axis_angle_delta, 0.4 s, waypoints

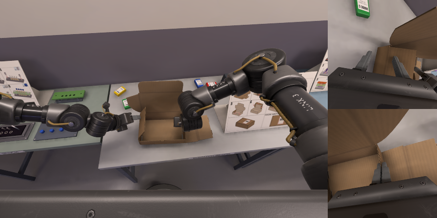R 488 -100 54, 48 1 -87, 2 -100 0, 2. L 485 158 89, 55 -40 -73, 3 -87 50, 59. Base. Head 0 54. Camera 122 0 688, 58 0 -81, 0 -100 0

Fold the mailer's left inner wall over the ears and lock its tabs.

right position: 0.0 0.1 -0.2; rotation: 0.06 0.79 0.61 0.6; gripper: 0.0
left position: 0.2 -4.7 -0.6; rotation: 1.00 0.07 -0.04 4.4; gripper: 6.0
base: 0.0 0.0 0.0
